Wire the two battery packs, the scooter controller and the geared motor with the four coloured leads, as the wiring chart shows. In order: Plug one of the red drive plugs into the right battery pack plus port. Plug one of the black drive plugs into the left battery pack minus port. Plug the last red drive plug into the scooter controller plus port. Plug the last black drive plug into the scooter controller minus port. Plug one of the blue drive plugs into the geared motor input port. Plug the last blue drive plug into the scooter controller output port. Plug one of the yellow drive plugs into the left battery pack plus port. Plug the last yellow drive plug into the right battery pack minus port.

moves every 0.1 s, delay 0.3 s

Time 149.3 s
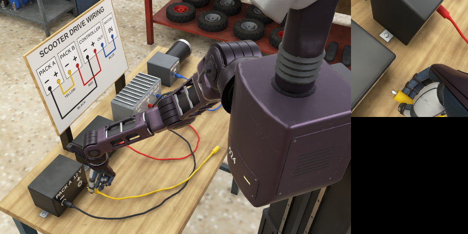C543 R433756442469582452541557571012t513528604i520552605m506553605r491536547l482535543e498676444

R497499501
R497499501
R498499501
R499499500
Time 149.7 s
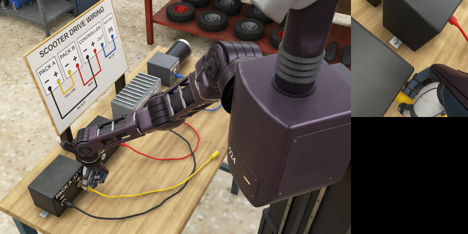C543 R429756444469582452541557571012t513528604i520552605m506552605r491536547l482535543e493675442

Rt504512496i499496499
hold
hold
Rt505522491i498490497m499490496
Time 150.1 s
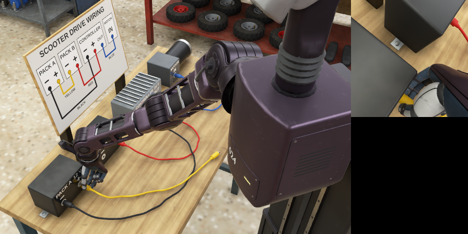C543 R428756444469582452541557572012t512528604i520552605m506553605r491536547l482535543e492674441

Rt507534481i497483494m499483492r500500501l500499501
Rt508539475i497480491m498480489
Rt508539474i498480491r500501500l501500500
Rm496480489l500501499
Ri495480490
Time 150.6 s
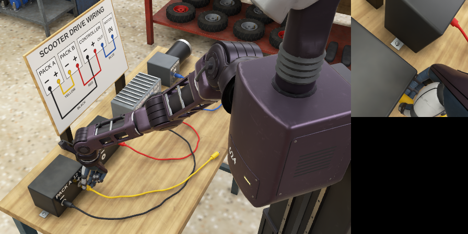C543 R428756444469582452541557572010t513529604i518551605m508552605r491536548l482535543e492674441

Rr500500499
hold
hold
R497499500
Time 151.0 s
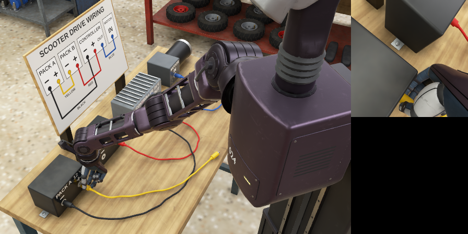C543 R428756444469582452541557572010t513530603i520551605m504552605r491536548l481535543e492674441

R494498501500500501500
R492497501
R490497502
R489497502501501501500
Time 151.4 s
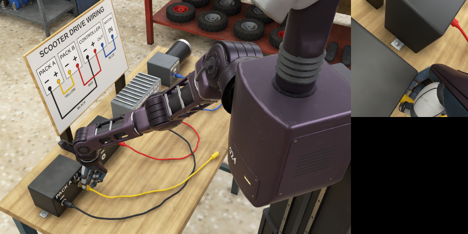C543 R427756445469582452541557572009t512530604i522551605m504552605r491536547l481535543e491674441

R489496502501501502500t511539474i494479489m500479488
R489496502
hold
R494498500t507538476i495480490m498480489
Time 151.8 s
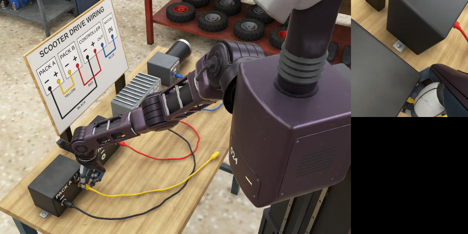C543 R426756445469582453541556572009t510530603i522551605m503552605r491536547l481535543e489673440

R497500499
R498500499
hold
Ri500478490
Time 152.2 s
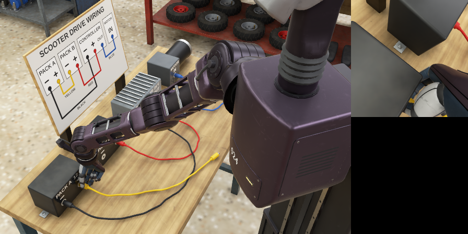C543 R425756446468582453541557571009t511530603i519552605m506552605r491536547l481535543e488673439

hold
hold
hold
R496498500
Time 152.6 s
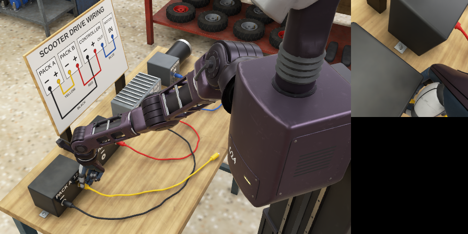C543 R425756446468582453541557572009t510530603i517552605m507552605r491536547l481535543e489673440

R493496501
R492496501
R491497500t510537476i498479490m497479488
hold
R492498500
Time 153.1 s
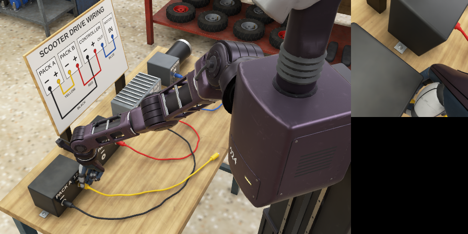C543 R425756446468582453541557571009t509530603i518552605m507552605r491536547l481535543e488673440

R492498501
R492498502
hold
R492497501
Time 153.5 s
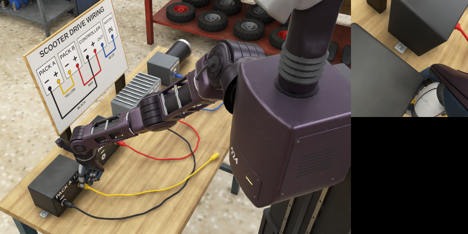C543 R425756446468582453541557571009t509530603i520551605m505552605r491536547l481535543e487673439

R495499500
R498500499
R499500499
hold
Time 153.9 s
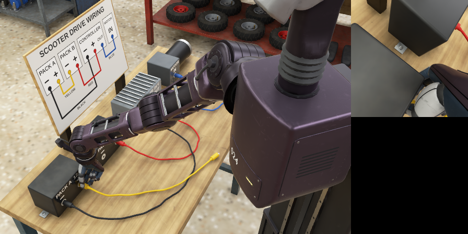C543 R425756446468582453541557571009t509530603i520551605m505552605r491536547l481535543e487673439

Rt509538476m499480489
hold
hold
R501500498
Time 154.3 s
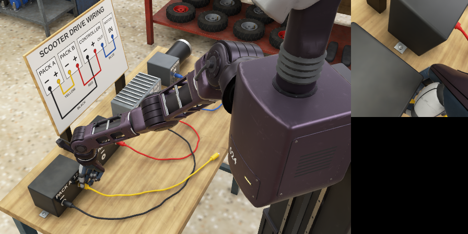C543 R425756446468582453541557571009t509530603i521551605m505552605r491536547l481535543e489673440

R504499496
R505499496
R504500497t505530484i496484493m500484492
Rt501511496i498494498m500494498
Rt499499500i500501500m500501500
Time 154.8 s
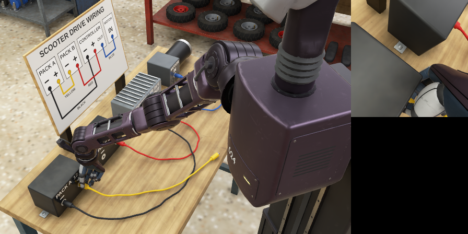C543 R425756446467582453540557572009t510530603i521551605m504552605r491536547l481535543e490674440

Rt500497500i501503500m499503500
Rt499496500i501505500m499505500
Rt501493500i500505500m500506500r500498502l501498502
Ri499503500m501504500r500499503l501497503
